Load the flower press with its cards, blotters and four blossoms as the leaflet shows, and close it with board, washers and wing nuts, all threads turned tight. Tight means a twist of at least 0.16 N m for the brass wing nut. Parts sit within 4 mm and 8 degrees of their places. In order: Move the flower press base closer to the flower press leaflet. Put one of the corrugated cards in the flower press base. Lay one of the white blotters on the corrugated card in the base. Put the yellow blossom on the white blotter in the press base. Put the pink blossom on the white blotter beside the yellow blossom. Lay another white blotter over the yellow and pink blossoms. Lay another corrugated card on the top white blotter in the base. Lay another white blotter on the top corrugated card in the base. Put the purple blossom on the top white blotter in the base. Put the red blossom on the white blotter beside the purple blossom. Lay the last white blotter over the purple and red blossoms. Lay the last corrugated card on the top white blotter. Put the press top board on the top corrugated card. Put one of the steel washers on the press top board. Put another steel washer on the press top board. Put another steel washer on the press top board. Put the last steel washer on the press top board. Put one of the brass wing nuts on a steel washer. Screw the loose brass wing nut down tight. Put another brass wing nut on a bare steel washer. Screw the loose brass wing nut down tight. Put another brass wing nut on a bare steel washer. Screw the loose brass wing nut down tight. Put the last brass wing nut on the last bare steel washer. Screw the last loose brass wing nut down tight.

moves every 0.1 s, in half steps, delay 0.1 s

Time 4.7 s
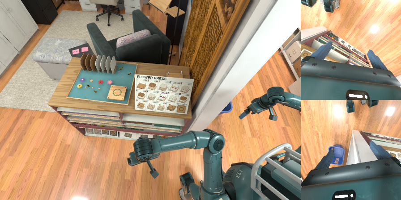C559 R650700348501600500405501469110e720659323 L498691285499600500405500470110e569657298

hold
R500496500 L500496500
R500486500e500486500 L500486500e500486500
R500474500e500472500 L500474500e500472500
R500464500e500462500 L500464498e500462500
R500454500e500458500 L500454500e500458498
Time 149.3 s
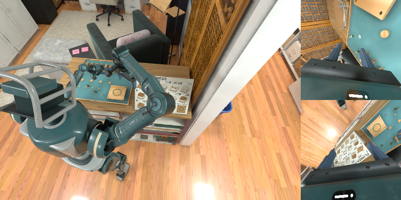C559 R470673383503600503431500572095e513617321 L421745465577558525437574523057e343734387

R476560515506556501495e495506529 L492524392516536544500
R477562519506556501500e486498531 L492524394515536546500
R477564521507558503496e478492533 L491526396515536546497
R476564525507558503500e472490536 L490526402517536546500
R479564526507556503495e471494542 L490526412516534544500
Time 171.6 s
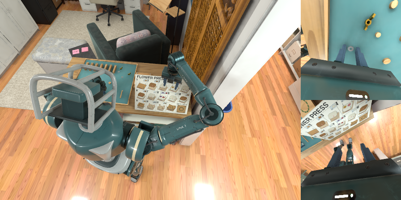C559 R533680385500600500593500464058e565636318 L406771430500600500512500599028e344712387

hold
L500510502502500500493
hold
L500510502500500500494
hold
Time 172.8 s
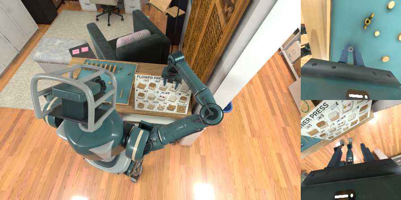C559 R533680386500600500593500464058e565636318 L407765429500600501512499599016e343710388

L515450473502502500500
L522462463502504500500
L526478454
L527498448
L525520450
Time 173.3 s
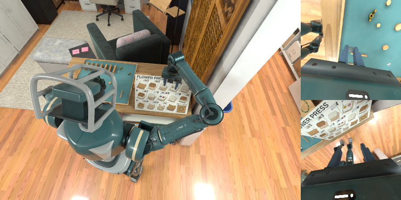C559 R533680386500600500593500464058e565636318 L412755420500600502515498599016e343710388

L523534459498498500500
L517546470496498501500
L509552482496498501508
L504544491
L501530496
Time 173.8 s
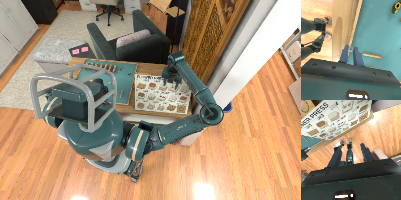C559 R533680386500600500593500464058e565636318 L417767411500600500513500599016e346715385

L500520500
L500516500
hold
L500506500
hold
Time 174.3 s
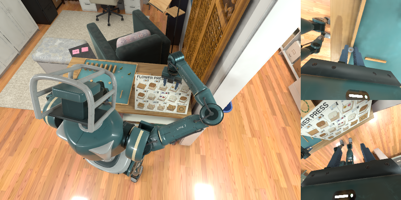C559 R533680386500600500593500464058e565636318 L417770411500600500514500599016e346716385

hold
L500500500500500500504
L500496500
L500474500
L505452503
L526448519500498498500
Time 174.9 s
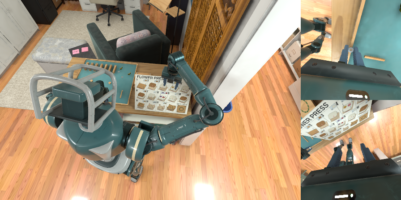C559 R533680386500600500593500464058e565636318 L417765411500600500514500599016e346715386

L550454537499496496500
L568466548499494496500
L578474557499494496500
L580478558499496496500
L580478558
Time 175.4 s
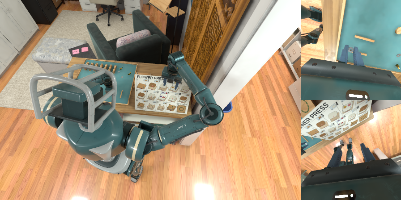C559 R533680386500600500593500464058e565636318 L435755424503600499509501600016e365717397

L582476558502498498500
L582476558
L578480558500500498500
L581480560500502498500
L580484558502502500500
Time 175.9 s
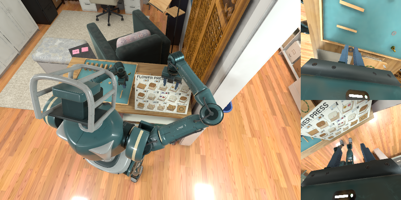C559 R533680386500600500593500464058e565636318 L458749440504600498509502600016e391711407

L580492558503504504500
L567504551503506506500
L553512541503506506500
L529510525
hold
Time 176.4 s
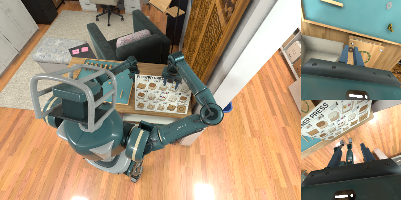C559 R533680386500600500593500464058e565636318 L474749452500600499513501599016e413701409

L498502502502500500500
hold
L500504500
L498514500
L494524503
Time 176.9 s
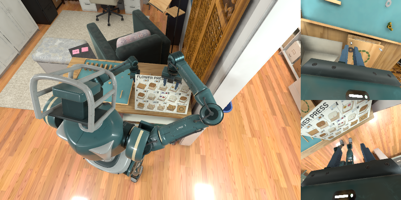C559 R533680386500600500593500464058e565636318 L474751453500600500513500599016e413701409

L493526503
L494524501
L498518500
L500514500
L500512500
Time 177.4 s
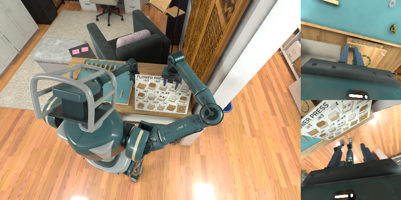C559 R533680386500600500593500464058e565636318 L473756453500600500513500599016e413703408

L500510500
L500506500
hold
hold
hold
L500506500
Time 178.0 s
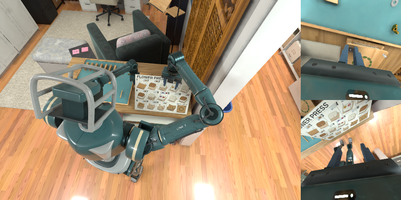C559 R533680386500600500593500464058e565636318 L473758453500600500513500599016e413704407

L500510500500500500510
L500508500500500500509
hold
hold
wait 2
L500470500
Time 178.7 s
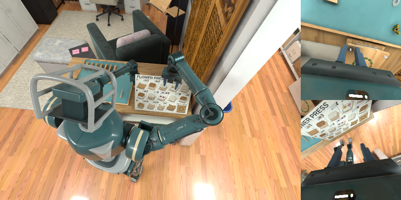C559 R533680386500600500593500464058e565636318 L473759453500600500513500599025e413704407

L495442505500496500500
L473442519502482502500
L451460532502466502500
L432476541502454502500
L423486545505446503500
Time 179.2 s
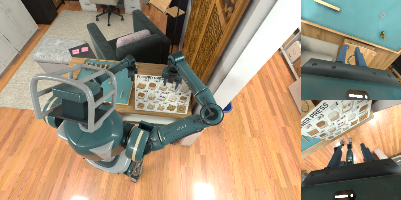C559 R533680386500600500593500464058e565636318 L465748458499600502494498600025e406701411

L421492543504446501500
L418496540502446502500
L415498534502446502500
L413500533502444500500
L412504529502444500500
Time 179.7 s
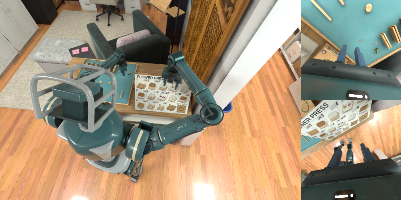C559 R533680386500600500593500464058e565636318 L442746469497600504445495583025e393702412

L411506525500446500500
L411508523500446500500e451500497
L410510519502446500500
L413514514502446500500
L412514510502446500503
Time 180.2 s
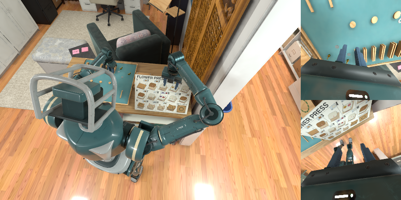C559 R533680386500600500593500464058e565636318 L417748476496600503410495543025e380704410

L412516507500446498500
L412518507500446498500
L413522502502446498500
L412522498502444498500
L414524496500446498500
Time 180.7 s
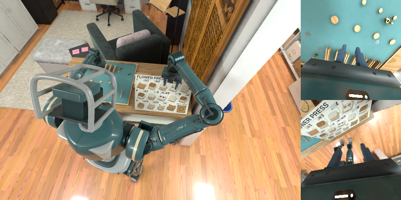C559 R533680386500600500593500464058e565636318 L393753477497600501400497492028e368707406

L415526494500446498500
L423526490502450498500
L429524489502454498500
L445520490500464498500
L462514493500476498500
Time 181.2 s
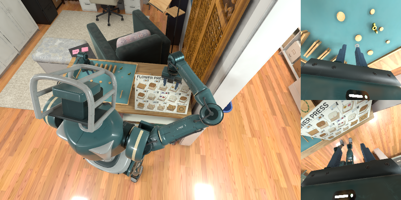C559 R533680386500600500593500464058e565636318 L371760475499600500416500446028e359709400

L481506497500488500500
L494502499500496500500
L502500500
hold
L500504500
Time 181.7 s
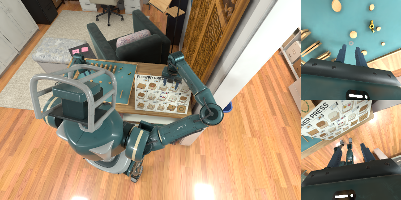C559 R533680386500600500593500464058e565636318 L368761474500600500420500439028e357709399

L500520498
L502538498
L502544498
L500540500
L500528500
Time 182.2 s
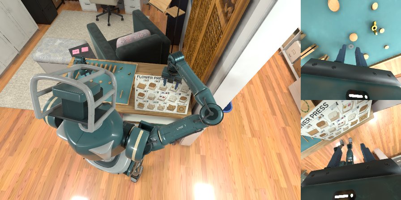C559 R533680386500600500593500464058e565636318 L368769474500600500420500440028e360711399

L500514500
L500510500
L500510500498500500500
L500510500498500500493
hold
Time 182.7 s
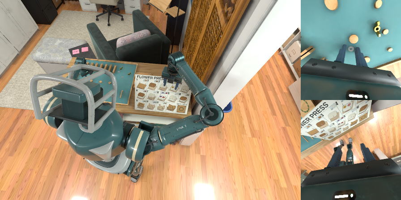C559 R533680385500600500593500464058e565636318 L368771474500600500420500440027e361711400

L500510498500500500493
hold
L500510498498500500493
hold
L500510498500500500500
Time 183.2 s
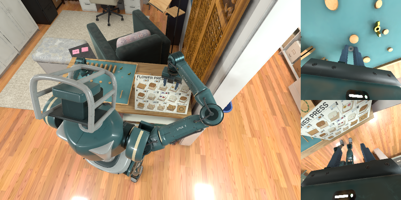C559 R533680385500600500593500464058e565636318 L368771474500600500420500439016e361711400

hold
hold
L500484498
L502458498500502502500e478488494
L503442493507508503500
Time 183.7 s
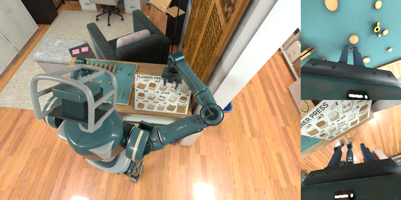C559 R533680386500600500593500464058e565636318 L368769474500600500420500440016e358710399

L507444484509512502500
L512454475511516502500
L514466467511518504500
L518476456507520503500
L523486447502520502500
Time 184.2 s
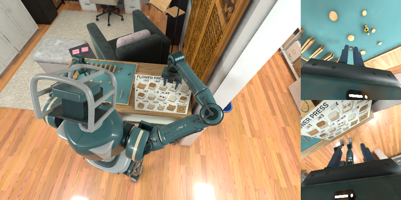C559 R533680386500600500593500464058e565636318 L371756467497599510413502451016e347711390

L524498445498520500500
L522510445496520501500
L521522447492520500500
L520534454487518498500
L516544464487514496500
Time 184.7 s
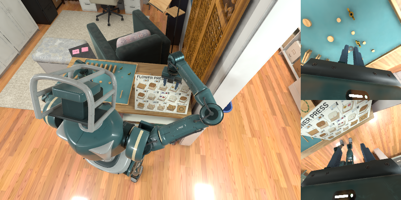C559 R533680386500600500593500464058e565636318 L377758452498600507405501469016e341713383

L510550476489510498508
L506542487494506499500
L501532496498502500509
L500522500
L500516500500500500500
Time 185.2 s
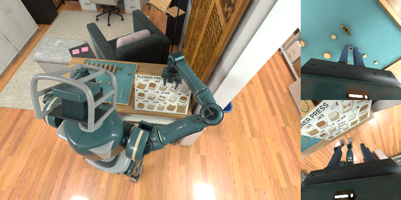C559 R533680386500600500593500464058e565636318 L379769448500600500403500476016e343716382

L500508500
hold
hold
L500502500500500500504
L500496498
L500478498
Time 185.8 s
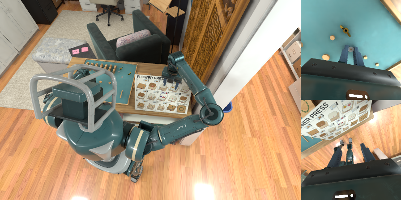C559 R533680386500600500593500464058e565636318 L379770447500600500403500476016e343716381

L498458498
L479442496
L458434492
L436440486
L421448480
